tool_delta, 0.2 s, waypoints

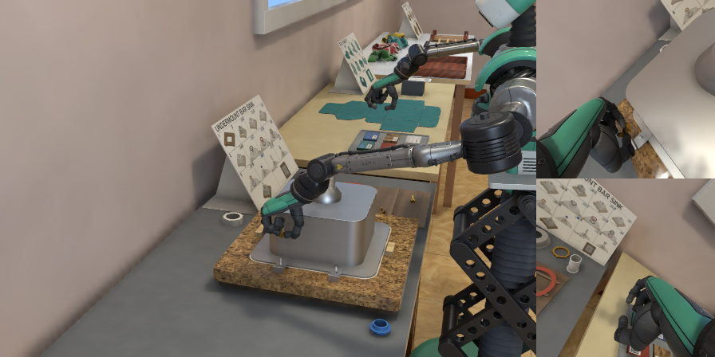R 384 529 2030, -1 100 -1, -91 -1 41, 13, tips 17 27 107, 17 67 108, 6 43 74, -10 40 66, -21 39 59. L 30 622 1245, 0 100 0, 89 0 -46, 2, tips 17 -34 106, 18 -58 108, 6 -43 68, -10 -41 60, -22 -40 55. Base. Camera 1513, 0 36 93, 100 0 0

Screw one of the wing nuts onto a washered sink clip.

R500500500500500498501t500500500i500500500m500500500r500500500l500500500 L491499535500500498498t500499499i500502499m500500500r500500500l500500500 B500500500
